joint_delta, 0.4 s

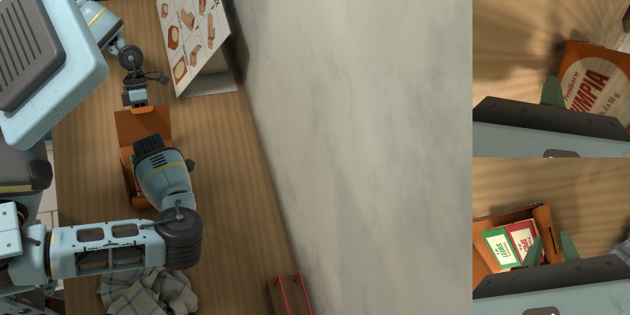R joints 105 12 -112 104 -106 70 100, 401 -7 854, 11 -1 -99, -5 -100 0, 36. L joints 92 62 -110 103 -52 38 4, 401 218 828, -4 -70 -71, -6 -71 70, 0. Torso joints 467. Base. Camera 246 -793 2281, 22 49 -84, 95 -30 7

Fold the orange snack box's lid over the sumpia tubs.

R490496495491491495500500 L500498499501498498503500 B500500500
